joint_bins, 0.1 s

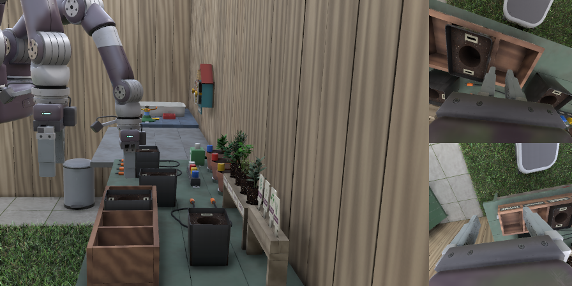R joints 51 23 21 113 0 24 -51, 273 -448 262, 0 1 -100, 0 100 1, 94. L joints -39 50 24 77 3 27 42, 413 -107 155, 2 -5 -100, -10 99 -5, 24. Torso joints 863. Base. Camera 454 -1405 495, 15 97 -19, 99 -14 4

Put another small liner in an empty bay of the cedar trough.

128 126 132 125 128 128 128 255 137 125 126 143 131 118 129 64 129 128 128 128
